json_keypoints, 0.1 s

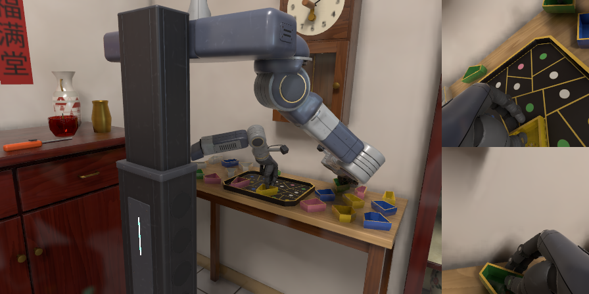R 707 -212 31, 45 26 -85, 80 -54 26, 0, tips 16 39 124, 24 54 125, 7 54 125, -10 40 61, -21 39 55. L 466 12 37, -6 0 -100, -100 -7 6, 12, tips 15 -33 125, 24 -60 126, 6 -60 125, -10 -40 63, -22 -40 58. Base. Camera -550 -532 452, 77 60 -22, 62 -79 1
{"right": {"points": [652.9, -243.4, 133.4, 699.1, -206.6, 28.5, 715.1, -217.4, 33.7], "thumb": [15.5, 39.3, 124.3], "index": [23.9, 54.2, 125.2], "middle": [6.9, 53.7, 125.1], "ring": [-9.6, 39.9, 61.0], "little": [-20.5, 39.3, 55.4]}, "left": {"points": [473.5, 12.5, 156.7, 449.9, 11.3, 37.9, 481.7, 13.5, 35.9], "thumb": [14.9, -33.5, 124.5], "index": [24.1, -60.4, 125.5], "middle": [5.9, -60.3, 125.2], "ring": [-10.0, -40.0, 62.7], "little": [-21.9, -39.5, 57.8]}, "base": [0.0, 0.0, 0.000]}

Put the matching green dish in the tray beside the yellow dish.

{"right": {"points": [651.5, -241.7, 156.3, 697.8, -205.2, 51.4, 713.8, -216.0, 56.6], "thumb": [15.4, 48.9, 121.2], "index": [22.7, 49.5, 123.5], "middle": [6.3, 48.2, 122.5], "ring": [-9.7, 40.0, 58.9], "little": [-20.6, 39.2, 54.2]}, "left": {"points": [474.1, 13.7, 172.5, 451.1, 12.6, 53.7, 482.8, 14.6, 51.8], "thumb": [14.9, -33.3, 124.5], "index": [24.1, -60.5, 125.5], "middle": [5.8, -60.0, 125.3], "ring": [-10.0, -39.9, 64.7], "little": [-21.2, -39.0, 58.3]}, "base": [0.0, -0.1, 0.000]}
